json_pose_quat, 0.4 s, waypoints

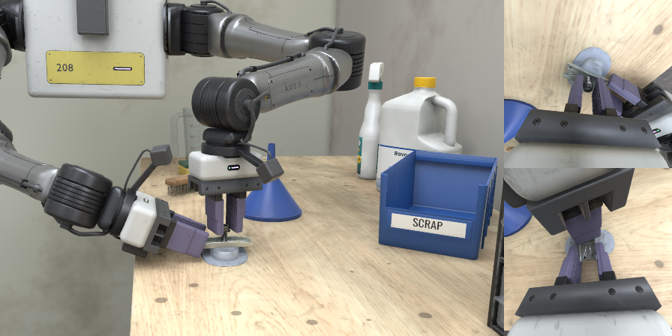R 564 219 26, -9 91 -39, 99 10 0, 27. L 559 261 49, 0 0 -100, 37 -93 0, 19. Camera 1316 222 277, -98 10 -19, 10 99 2
{"right": {"position": [0.564, 0.219, 0.026], "rotation": [0.409, -0.560, -0.619, -0.369], "gripper": 0.027}, "left": {"position": [0.559, 0.261, 0.049], "rotation": [0.000, -0.982, -0.188, -0.001], "gripper": 0.019}}

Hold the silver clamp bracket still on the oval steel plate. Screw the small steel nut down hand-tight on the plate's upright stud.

{"right": {"rotation": [0.408, -0.560, -0.619, -0.370], "gripper": 0.022}, "left": {"position": [0.559, 0.262, 0.049], "rotation": [0.000, -0.941, -0.339, 0.000]}}
